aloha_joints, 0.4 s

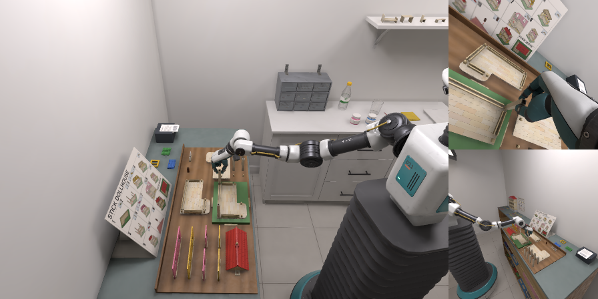R joints 41 27 52 21 -59 -3, 606 -497 128, -1 0 -100, 97 -24 -1, 2, tips 15 34 124, 16 56 126, 7 45 64, -10 42 58, -22 42 52. Torso joints 457. Base. Camera 761 528 1119, -13 -76 -63, -99 17 0
[0.720, 0.463, 0.900, 0.373, -1.028, -0.051, 0.02, 0.015, 0.034, 0.124, 0.016, 0.056, 0.126, 0.007, 0.045, 0.064, -0.010, 0.042, 0.058, -0.022, 0.042, 0.052, 0.457, 0.000, 0.000, 0.000]

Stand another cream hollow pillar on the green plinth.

[0.722, 0.455, 0.864, 0.372, -0.995, -0.062, 0.00, 0.015, 0.042, 0.123, 0.017, 0.048, 0.123, 0.007, 0.045, 0.064, -0.010, 0.041, 0.059, -0.021, 0.042, 0.052, 0.457, 0.000, 0.000, 0.000]
